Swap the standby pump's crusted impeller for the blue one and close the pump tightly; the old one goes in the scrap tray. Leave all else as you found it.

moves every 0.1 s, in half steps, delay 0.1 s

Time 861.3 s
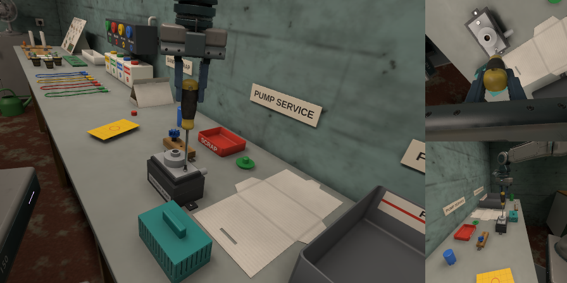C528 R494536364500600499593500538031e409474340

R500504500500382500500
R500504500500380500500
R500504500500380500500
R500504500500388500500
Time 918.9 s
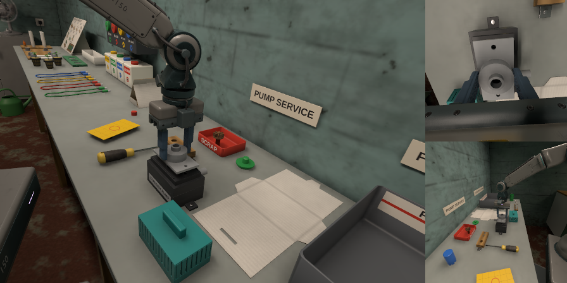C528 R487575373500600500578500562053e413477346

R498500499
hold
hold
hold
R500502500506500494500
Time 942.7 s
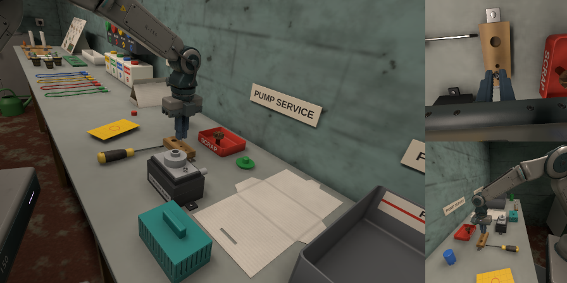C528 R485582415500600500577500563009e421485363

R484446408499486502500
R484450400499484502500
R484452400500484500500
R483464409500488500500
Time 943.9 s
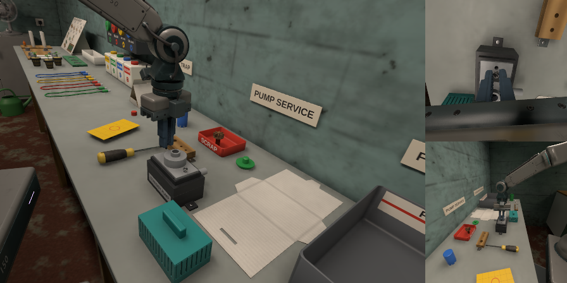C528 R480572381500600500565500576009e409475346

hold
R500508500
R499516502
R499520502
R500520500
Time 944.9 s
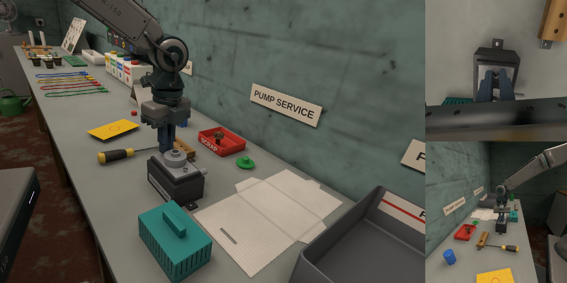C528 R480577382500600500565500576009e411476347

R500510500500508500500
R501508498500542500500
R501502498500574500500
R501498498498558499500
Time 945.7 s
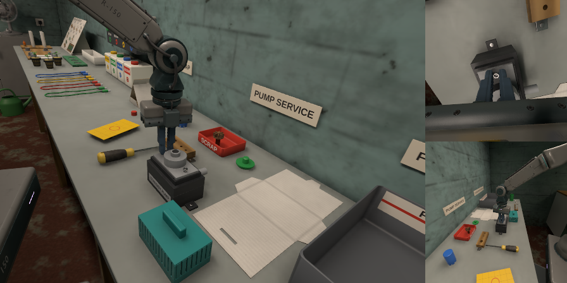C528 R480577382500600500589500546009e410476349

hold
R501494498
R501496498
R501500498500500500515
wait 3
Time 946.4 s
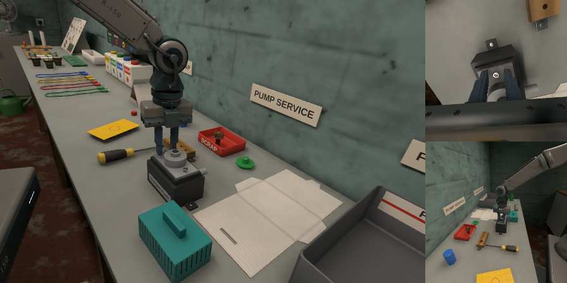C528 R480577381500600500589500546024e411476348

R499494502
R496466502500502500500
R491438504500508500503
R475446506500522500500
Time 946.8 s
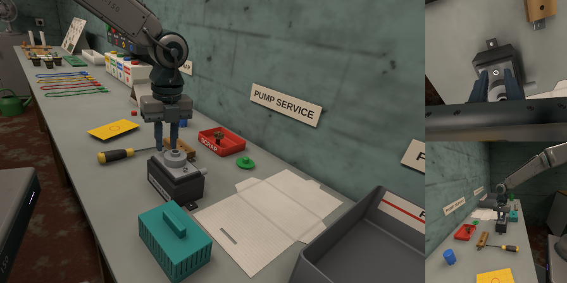C528 R479571382500600500590500543027e408475347

R455476513500540500506
R431510522500560500500
R412530527500576500506
R404542530500584500500
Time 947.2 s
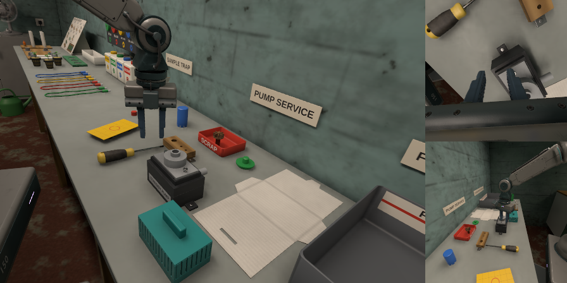C528 R466571386501600500600499504039e399472345

R402544529500586500506
R402546529499586502500
R404546530501586503504
R414542528502578501500
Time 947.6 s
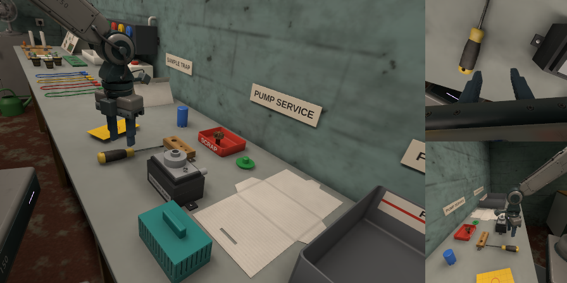C528 R445581392500600500583500444049e392471344

R429534523500566500500
R458520513500538500500
R486508504500514500500
R498500499
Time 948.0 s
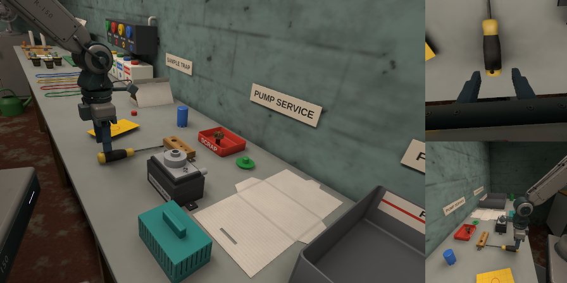C528 R435585396501600500562499422049e390471345

hold
R501504503
R503524506502502501500
R505546512
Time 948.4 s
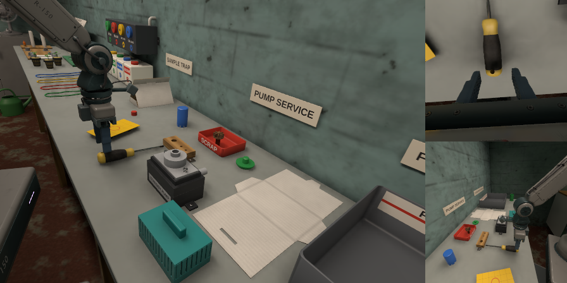C528 R435587396501600500562500421049e391471346

R502554508499502502500
R500548504
R500530500
R500512500
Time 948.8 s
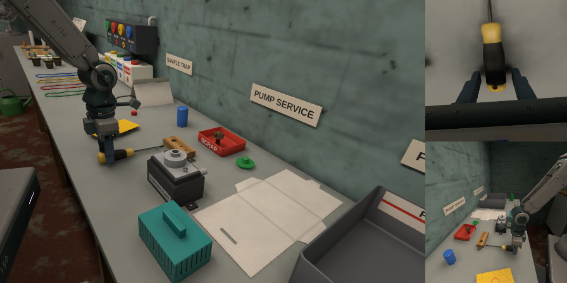C528 R436597398500600500561500421049e397473353

hold
hold
R500500500500500500460
R498500499500500500460
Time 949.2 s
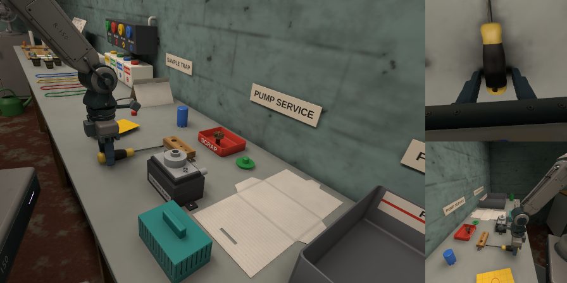C528 R436597398500600500561500421033e398473353

R500500500500500500467
hold
R500500500
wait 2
R502472497489500515508
R505444496478498529500e511504513
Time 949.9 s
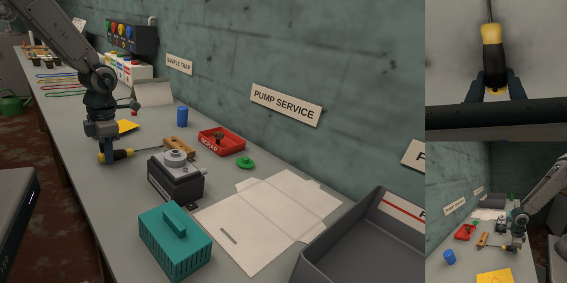C528 R436597397499600499561500421032e398473353

R508430498474498533500
R507436500475498532500
R513464505483500520500
R521492512
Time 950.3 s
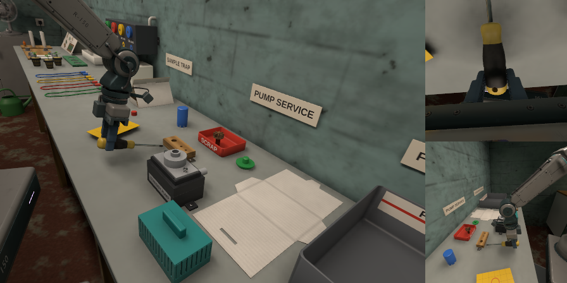C528 R437583397476595481562500422033e403476358

R520490517502500497500
R519470516508498491500
R524454519513498486500
R532446525515500483500
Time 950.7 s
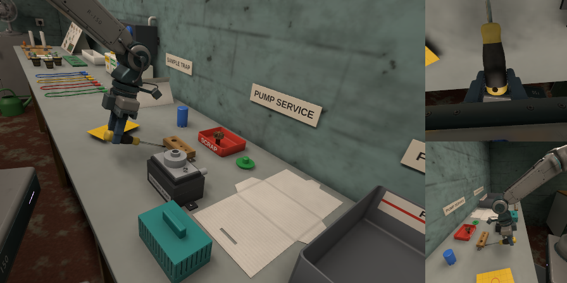C528 R441579400479596483562500422033e402475356

R541440533516500481500
R547440539517500480500
R554446543518500478500
R557454545517500480500
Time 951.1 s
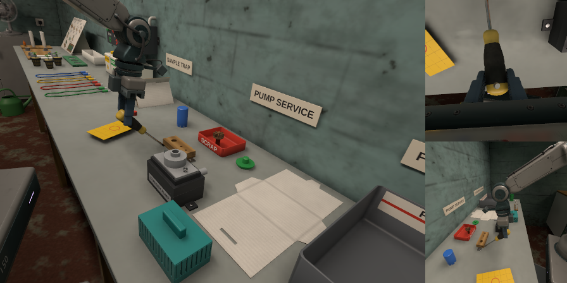C528 R450567407492600494562500422032e398473353

R563462546511500485500
R562468548
R563478551501500498508
R561486547
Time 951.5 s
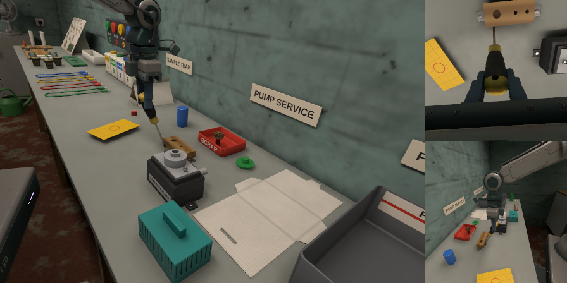C528 R463559417500600500562500422032e404476359

R548492537500500500500
R533498526
R516504512
R505510503
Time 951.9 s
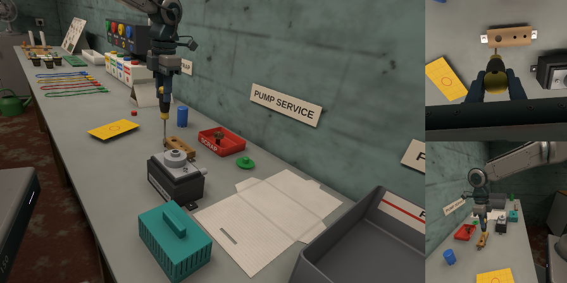C528 R472557424500600500562500422032e410480364

hold
hold
R495482497500486500490
R492454493500466500500
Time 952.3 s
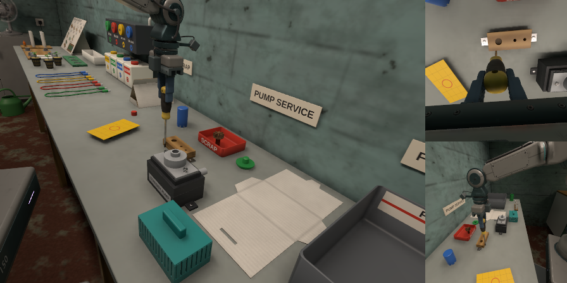C528 R472557424500600500563500422032e410480364

R495436485500438500500
R502438476500416500500
R509450461500404500500
R512458444500402500500
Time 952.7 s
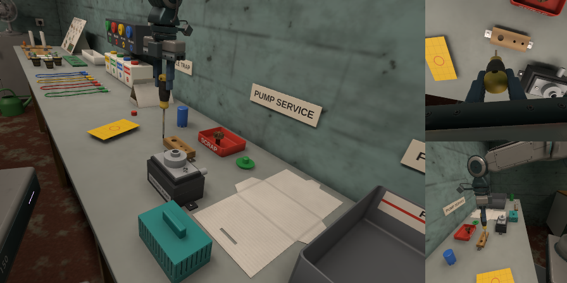C528 R472545421500600500592500462031e409478358

R514464432500402500500
R516466428500402500500
R516468428500402500500
R515468430500402500500
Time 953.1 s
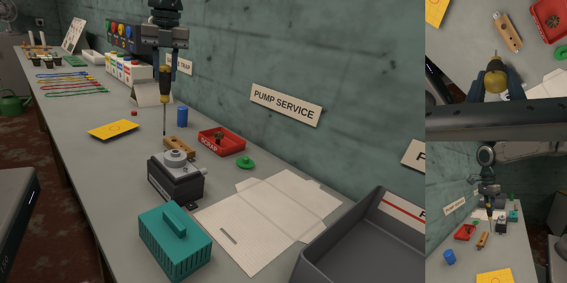C528 R475538407500600500595500532031e406475350

R515468430500400500500
R516468428500400500500
R516466428500402500500
R515468430500404500500
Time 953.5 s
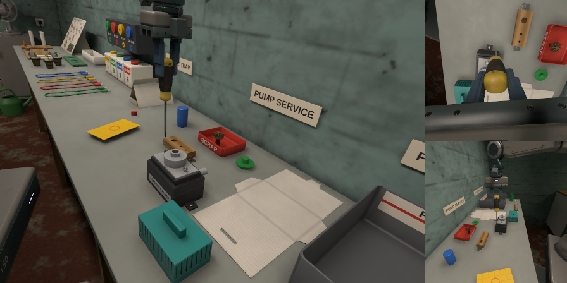C528 R478531391500600500549500587031e404473344

R513472438501412498500
R511476449501428498500
R507486472498458499500
R503496490
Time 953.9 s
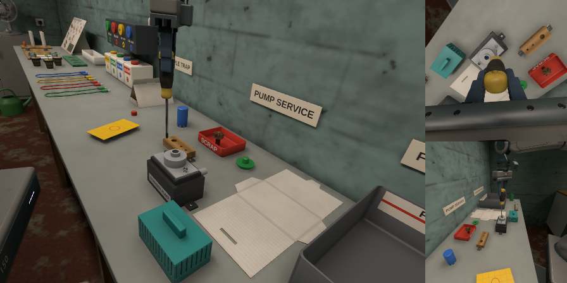C528 R481525379500600500494500600031e402472341

hold
hold
R498524508502502501500
R493546517502504501500
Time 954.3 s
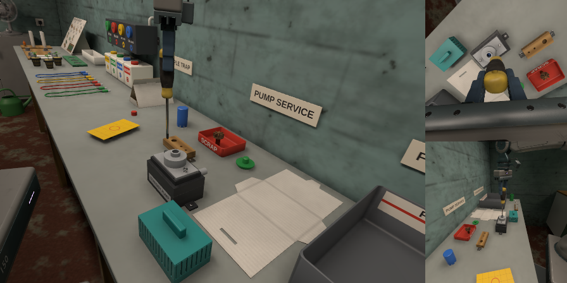C528 R481526379500600500491500600031e402472341

R494548515500504500500
R496534507
R499526502500502500500
R500520500
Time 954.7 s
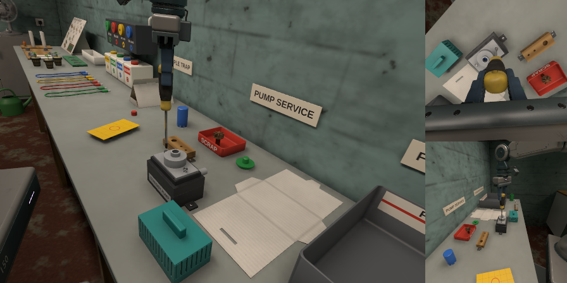C528 R480535381500600500494500600031e402472341

R500510500
hold
hold
R500506500500548500500
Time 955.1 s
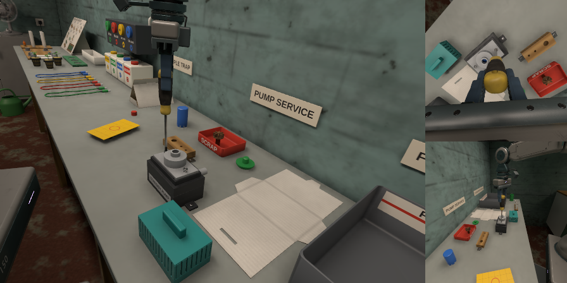C528 R480536382500600500494500600031e402472341

R500504500500596500500
R500504500500616500500
R502504501500618500500
R501504498500620500500
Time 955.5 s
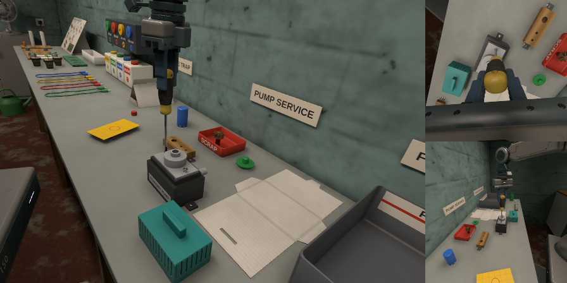C528 R480536382500600500556500583031e402472342

R503504499500620500500
R502504501500618500500
R502504501500618500500
R500504500500618500500
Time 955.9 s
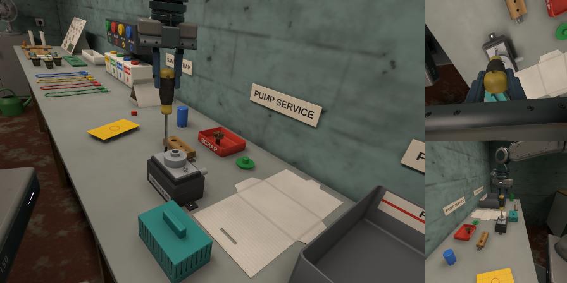C528 R480536382500600500599500511031e401472342

R501504498500620500500
R500504500500620500500
R502504501500620500500
R502504501500618500500
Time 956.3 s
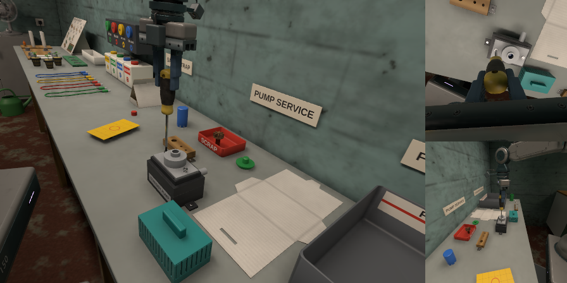C528 R480536382500600500573500432031e401472343

R503504499500618500500
R500504500500620500500
R500504500500620500500
R500504500498618499500
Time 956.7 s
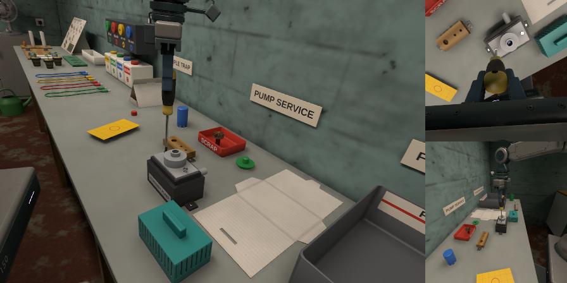C528 R480536382500600500495500400031e401472344

R503504499500618500500
R501504498500620500500
R501504498500620500500
R500504500498618499500
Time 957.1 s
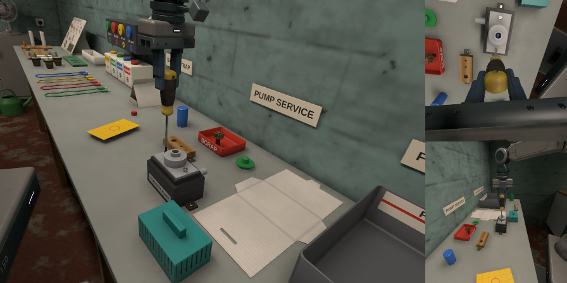C528 R480536382500600500421500439031e400472345

R500504500498618499500
R501504498500620500500
R501504498500620500500
R502504501499620502500
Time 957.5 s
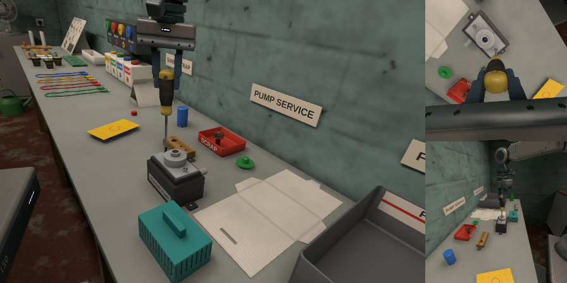C528 R480536381500600501402500520031e400472345

R502504501497612501500
R500504500498570499500
R501504498500528500500
R501504498500506500500
